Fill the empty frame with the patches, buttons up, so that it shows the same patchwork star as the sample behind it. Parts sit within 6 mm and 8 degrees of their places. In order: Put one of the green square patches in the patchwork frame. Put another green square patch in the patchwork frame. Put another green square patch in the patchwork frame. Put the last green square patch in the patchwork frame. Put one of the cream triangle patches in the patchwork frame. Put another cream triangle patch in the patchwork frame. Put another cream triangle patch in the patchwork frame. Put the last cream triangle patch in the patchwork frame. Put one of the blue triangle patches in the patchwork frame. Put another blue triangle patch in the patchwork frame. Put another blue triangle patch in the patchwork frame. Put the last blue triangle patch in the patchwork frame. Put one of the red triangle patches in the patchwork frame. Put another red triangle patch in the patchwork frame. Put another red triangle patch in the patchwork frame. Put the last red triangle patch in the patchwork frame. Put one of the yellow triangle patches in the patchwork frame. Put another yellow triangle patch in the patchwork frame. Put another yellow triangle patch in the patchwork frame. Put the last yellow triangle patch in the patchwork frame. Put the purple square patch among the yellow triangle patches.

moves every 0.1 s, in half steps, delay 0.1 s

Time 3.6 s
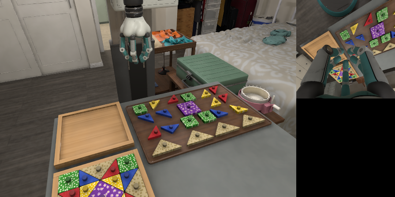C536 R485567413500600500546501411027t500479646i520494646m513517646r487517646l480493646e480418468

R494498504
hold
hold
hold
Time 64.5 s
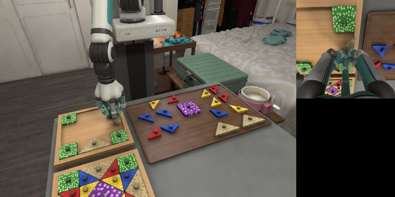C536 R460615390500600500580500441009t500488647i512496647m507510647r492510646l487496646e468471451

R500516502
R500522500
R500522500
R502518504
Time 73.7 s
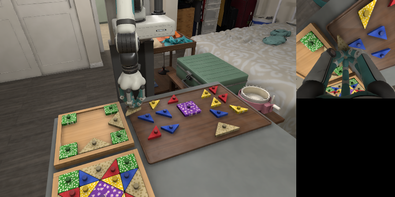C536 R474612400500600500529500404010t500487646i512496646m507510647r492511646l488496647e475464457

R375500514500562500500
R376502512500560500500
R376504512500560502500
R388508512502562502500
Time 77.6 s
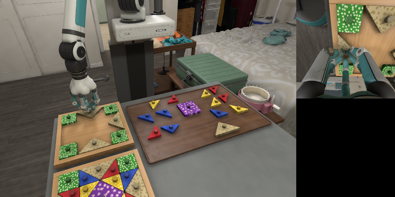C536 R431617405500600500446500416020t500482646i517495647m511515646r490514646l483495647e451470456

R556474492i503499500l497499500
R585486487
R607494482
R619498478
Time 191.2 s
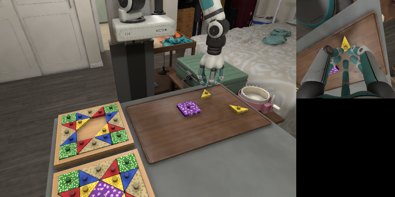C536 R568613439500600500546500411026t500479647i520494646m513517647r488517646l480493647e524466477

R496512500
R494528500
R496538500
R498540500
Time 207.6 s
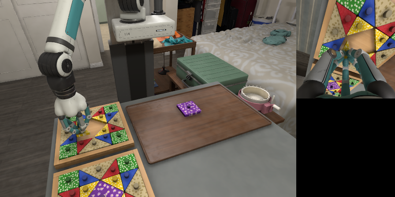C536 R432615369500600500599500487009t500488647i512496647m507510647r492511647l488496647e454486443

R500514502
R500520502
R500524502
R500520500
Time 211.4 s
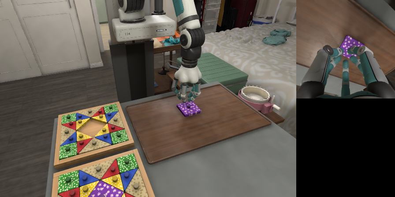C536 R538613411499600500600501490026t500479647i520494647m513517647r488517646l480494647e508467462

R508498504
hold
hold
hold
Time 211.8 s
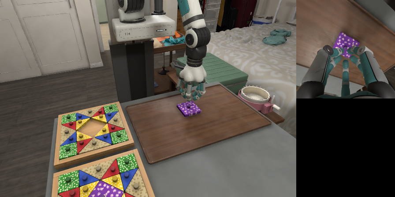C536 R541613412500600500600500491026t500479647i520494647m513517647r488517646l480494647e510468463

hold
hold
R494498502
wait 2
R498498500
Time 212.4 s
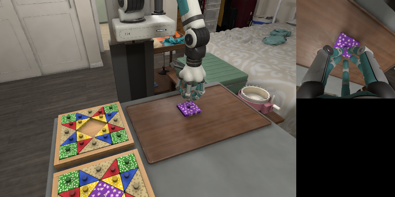C536 R541613412500600500600500490026t500479647i520494647m513517647r488517646l480494647e509468463

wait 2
R498510502
R498526502
R500538500
R500542500
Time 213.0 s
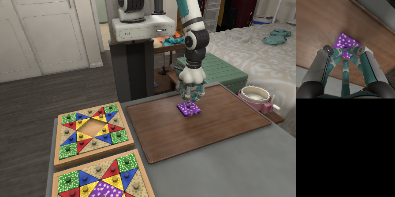C536 R541617412500600500600500491026t500479647i520494647m513517647r488517646l480494647e511471460

R498536500
R498528502t500502500i498500500m499499500r500499500l502501500
R498516502t500505500i495502500m497496500r503496500l506502500
R498508502t500505500
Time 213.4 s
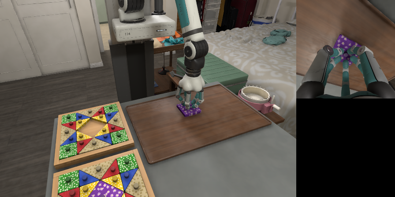C536 R541625412500600500600500491025t500480647i519494647m512517647r488517646l481494647e513475457

Rt500505500i494502500m497496500r503496500l506502499
Rt500505500i494502500m497496500r503496500l506502499
Rt500505500i494502500m497496500r503496500l506502500
Rt500505500i494502499m497495500r503496500
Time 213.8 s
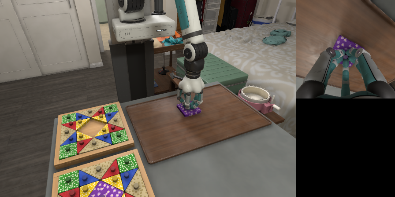C536 R541626412500600500600500491013t500486647i514496648m509512647r491512647l487496647e513476457

Rt500502499i496501498m498498499r501498499l503501499
Rt500505497i492502495m496494496r504494496l508502495
R498498500t500506495i490503493m494492493r505493494l510503493
R498486500t500506496i490503494m495493494r505493495
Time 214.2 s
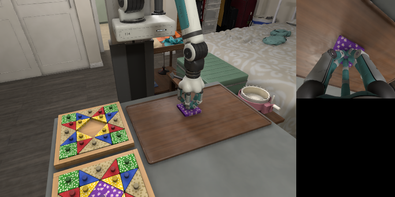C536 R541626412500600500600500491010t500488647i512496647m508511647r492511647l488497647e513476457

R498470502m495493495l509502495
R494454502r504494496
R488444500500504500500i491502495
R468448493500510500500
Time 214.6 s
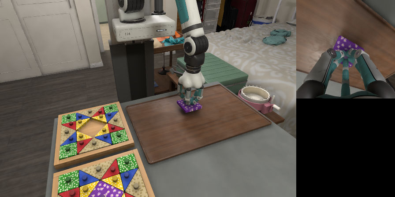C536 R540617412500600500599500489010t500488646i512496647m508511646r492511646l488497647e510470461

R443460484500518500500
R411478475500522500500
R387492468500524500500
R375498466500526500500
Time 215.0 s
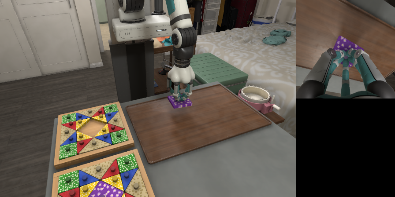C536 R526612408500600500597500476010t500488646i512496647m508511646r492511646l488497647e503466462

R371498466500526500500
R369498465500524502500
R369498465500524502500
R369498463498524502500
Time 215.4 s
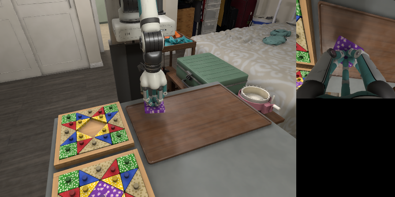C536 R494612399500600500590500456010t500488646i512496647m508511646r492511646l488497647e485465456

R369498463498526500500
R369498463500526500500
R369500463500524502500
R371502463500524502500
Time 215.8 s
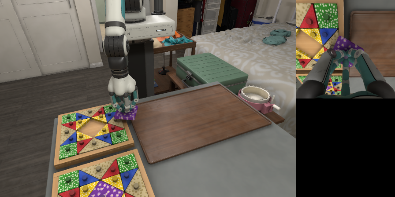C536 R469612391501600500581499441010t500488646i512496647m508511646r492511646l488497647e474468454

R375506466500524502500
R391508470500524502500
R411512477500524502500
R442510486498518502500
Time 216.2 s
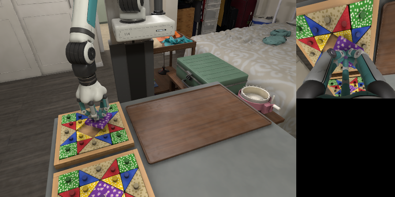C536 R443614384501600501569500427010t500488646i512496647m508511646r492511646l488497647e460474450

R472508493498510502500
R492502498
R500500502500502500500
hold
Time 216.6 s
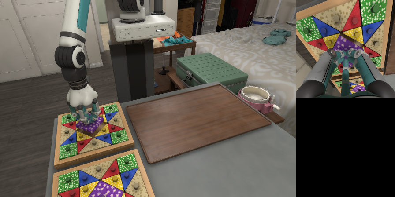C536 R437615382500600500563500423010t500488646i512496647m508511646r492511646l488497647e456477448

R500498502
hold
Rm496494496l509502494
R502498502
R504498502
hold
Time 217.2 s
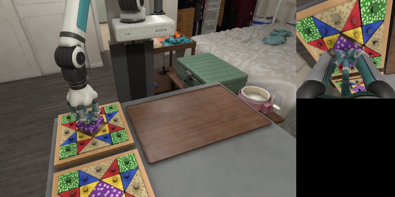C536 R437615382500600500563500423010t500488646i512496647m508511646r492511646l488497646e456477448

hold
hold
R500506502
R500516502
R500522502
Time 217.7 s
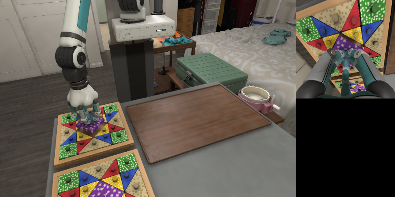C536 R438616382500600500563500423010t500488646i512496647m508511646r492511646l488497646e456478448

R500522502
R500518502
R500512502t500504498i494502497m497495497r503496497l507502496
R500506502t500501499i498501499m499498499r501499499l502501499
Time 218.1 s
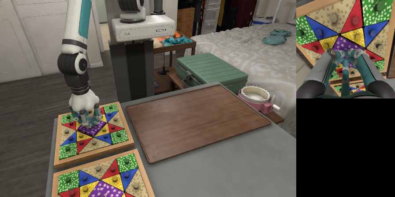C536 R438622382500600500563500423010t500488646i512496647m508511646r492511646l488497646e456481446

R500504502t500499500i501500500m500501500r500501500l499500500
hold
Rt500499500i501500500m500501500r499500500
Rt500499500m501501500r499501500l499499500
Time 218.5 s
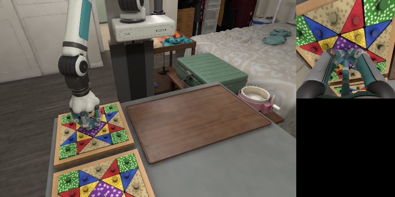C536 R438623382500600500563500423013t500486647i513496647m509512647r492512646l487496647e455482445

Rt500497500i503499500m502502500r498502500l497499500
hold
Rt500497500i503499500
Rl498499500
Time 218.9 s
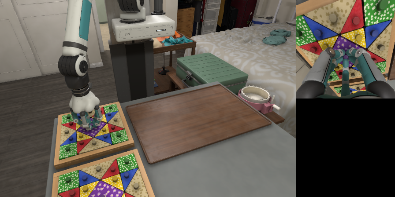C536 R438623382500600500563500423018t500483647i516495647m510514647r490514646l484495647e455482445

R500494502i501499499
R500484502
R500464504
R502444506t500498500i502499500m501501500r499502500l498499500
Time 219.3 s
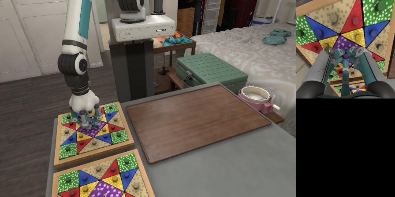C536 R438619382500600500563500423019t500482647i517495646m511514647r490514646l483495647e456479447

R504422512t500495500i505498500m503504500r497504500l495498500
R505410520t500492500i508497500m505507500r495507500l492497500
R507404526t500490500i510497500m506509500r494509500l490497500
R509404532t500489500i511497500m507510500r493510500l489496500
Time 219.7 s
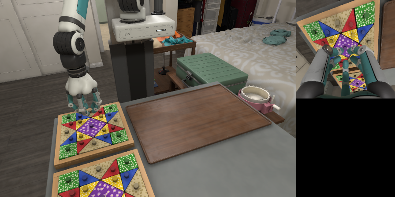C536 R439601386500600500563500423034t500475647i524492646m515520647r485520646l476492646e459467457

R513404540t500488500i512496500m507510500r493510500l489496500
R514406547t500491500m506508500r494508500l491497500
R512418546
R511436540
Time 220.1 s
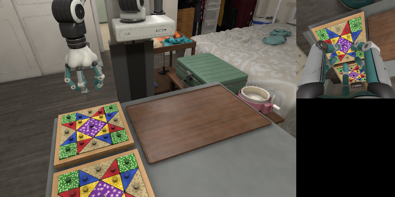C536 R441581395500600499563500423058t500463647i535489646m522530647r478530646l465488646e463454472

R507460526
R504480514
hold
hold
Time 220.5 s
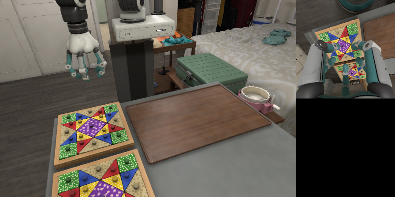C536 R443575399500600500563500423060t500462647i536488646m522531647r478531646l464488646e465451477

hold
hold
hold
hold
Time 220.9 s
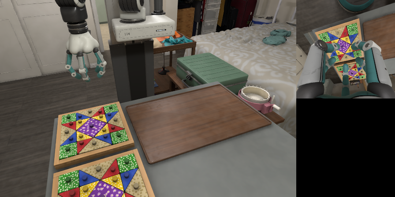C536 R443575399500600500563500423060t500462647i536488646m522531647r478531646l464488646e465451477

hold
hold
hold
hold
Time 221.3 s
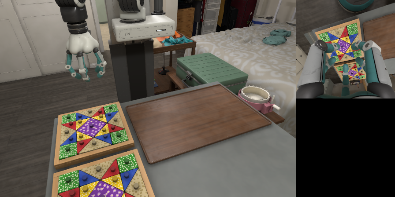C536 R443575399500600500563500423060t500462647i536488646m522531647r478531646l464488646e465451477

done
